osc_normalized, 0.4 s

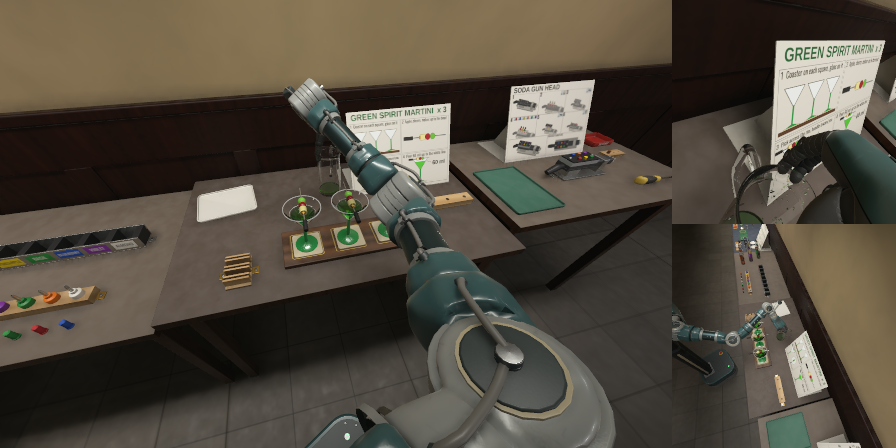R 682 -462 1031, 17 2 -99, 11 -99 0, 69, tips 15 4 124, 24 88 126, 6 88 125, -10 43 56, -22 41 51. Base. Head -38 46. Camera 119 -55 1419, 55 -42 -72, -61 -79 0

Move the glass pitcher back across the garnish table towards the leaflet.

[0.007, 0.005, -0.225, -0.006, -0.006, -0.028, -0.12, 0.000, 0.000, 0.000, 0.000, 0.000, 0.000, 0.000, 0.000, 0.000, 0.000, 0.000, 0.000, 0.000, 0.000, 0.000, 0.000, 0.000, 0.000, 0.000, 0.000]
